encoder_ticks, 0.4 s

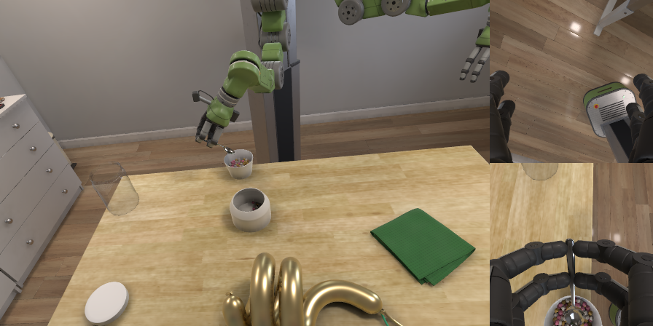R joints 59 -17 66 74 94 133 -83, 179 -642 146, -39 -48 -79, -76 65 -2, 4, tips 18 -11 131, 18 9 131, -18 9 130, -18 -9 131. L joints 3 31 60 13 143 122 -156, 668 207 136, 11 -8 -99, -37 -93 4, 126, tips 18 74 147, 18 -74 147, -18 -74 147, -18 74 147. Torso joints 792. Camera 843 -1006 644, -61 47 -63, 69 72 -13
2720,1859,2802,2893,3117,3564,1100,4,18,-11,131,18,9,131,-18,9,130,-18,-9,131,2085,2404,2733,2199,3677,3437,276,126,18,74,147,18,-74,147,-18,-74,147,-18,74,147,792

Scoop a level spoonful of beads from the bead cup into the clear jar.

2715,1860,2793,2892,3113,3556,1111,0,18,-9,130,18,4,128,-18,4,127,-18,-2,126,2085,2403,2733,2199,3677,3437,276,126,18,74,147,18,-74,147,-18,-74,147,-18,74,147,791
